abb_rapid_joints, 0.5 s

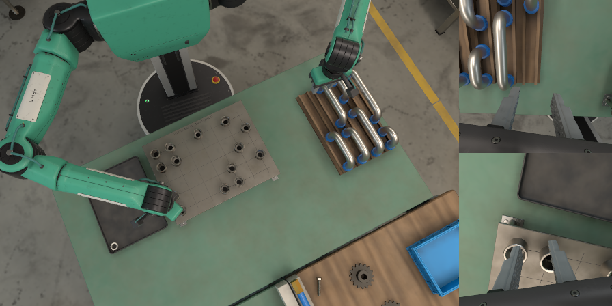R joints 93 32 -100 91 -87 82 -64, 632 -145 968, 0 -1 -100, -85 -53 1, 35. L joints 102 84 -91 121 97 -99 37, 435 442 1077, 0 0 -100, 0 -100 0, 42. Torso joints 657. Base. Camera 784 20 2081, -23 7 -97, 32 95 -1
T_ROB_R: MoveAbsJ [93.4,32.1,-100.5,90.9,-87.4,81.6,-63.9], vmax, fine, tool0;
T_ROB_R: g_MoveTo 35.3;
T_ROB_L: MoveAbsJ [101.9,84.4,-90.9,121.1,96.8,-98.7,37.2], vmax, fine, tool0;
T_ROB_L: g_MoveTo 41.9;
Set_torso [656.8];
Set_base [0.0,0.0,0.0];

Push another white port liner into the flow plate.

T_ROB_R: MoveAbsJ [92.5,48.0,-102.0,106.5,-91.3,80.4,-80.1], vmax, fine, tool0;
T_ROB_L: MoveAbsJ [101.9,84.4,-90.9,121.1,96.8,-98.7,37.1], vmax, fine, tool0;
